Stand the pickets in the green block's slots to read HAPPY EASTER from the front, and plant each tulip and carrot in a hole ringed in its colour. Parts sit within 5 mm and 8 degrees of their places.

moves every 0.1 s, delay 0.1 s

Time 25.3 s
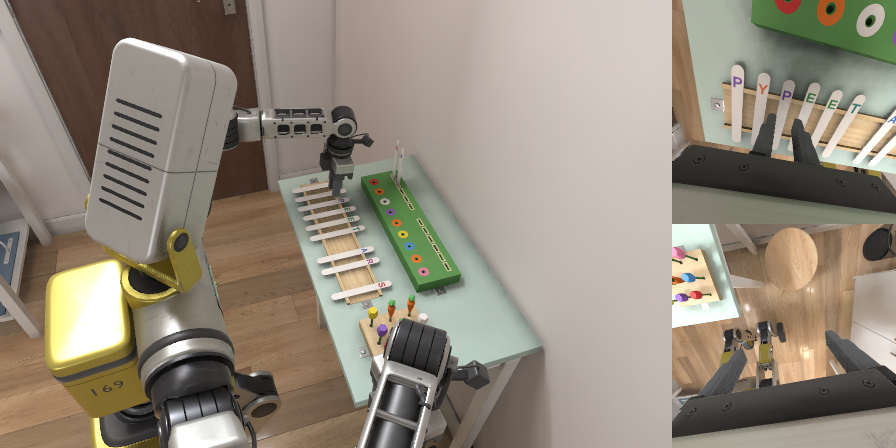C547 R526677317500600500536500407110e496626252 L503727496487599496529500404023e440668485

L498505499
L499501500500500500500
hold
hold
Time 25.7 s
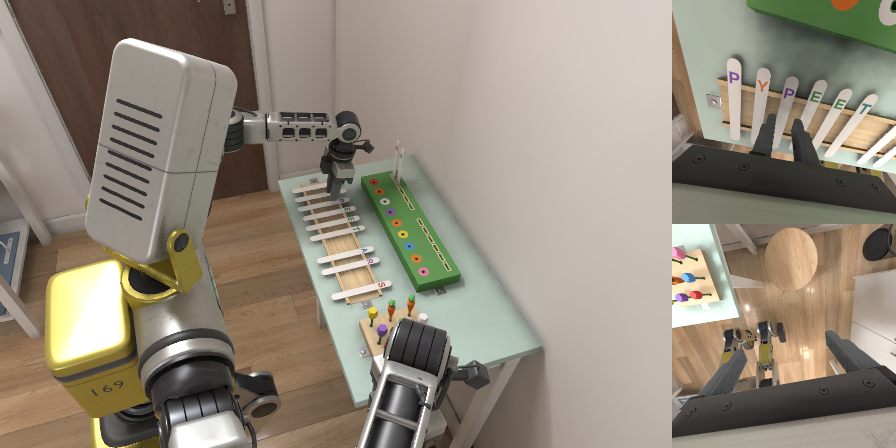C547 R526677317500600500536500407110e496626252 L502729496483598495530500404023e441668484

L501508501500500500505
L500516501
L500518501500501500500
L500515500
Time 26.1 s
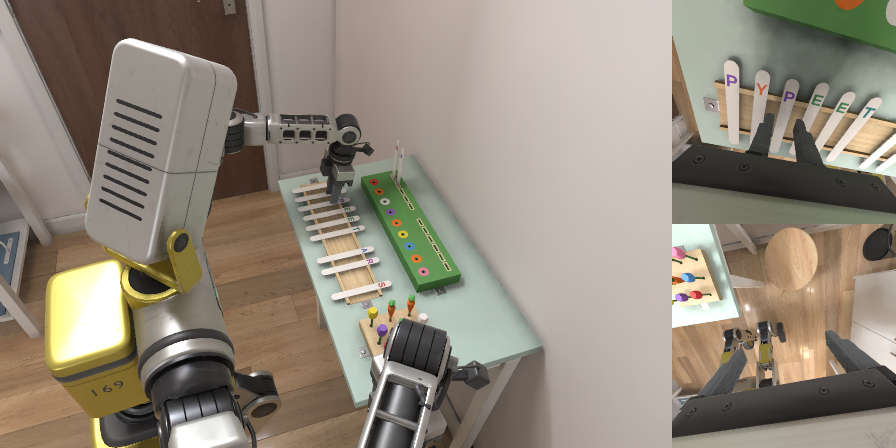C547 R526677317500600500536500407110e496626252 L502732496483598495530500404028e441670484

L500509500
L500505500
hold
hold
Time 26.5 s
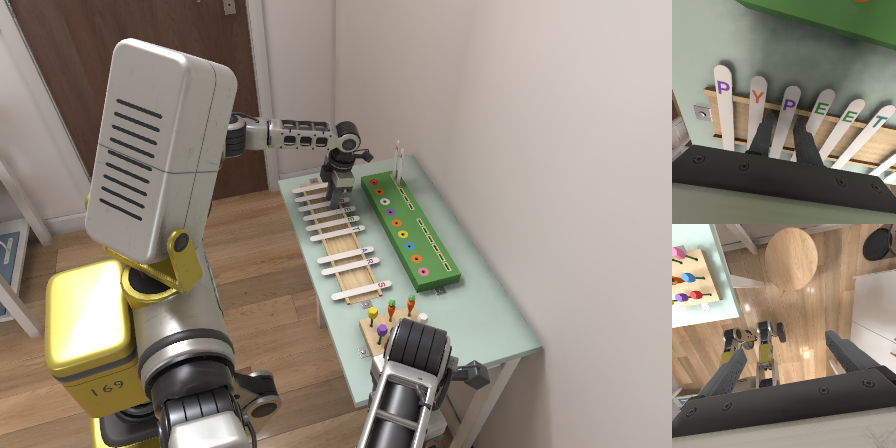C547 R526677317500600500536500407110e496626252 L502737496483598495529500404028e442671484

hold
L500500500500500500472
hold
hold
hold
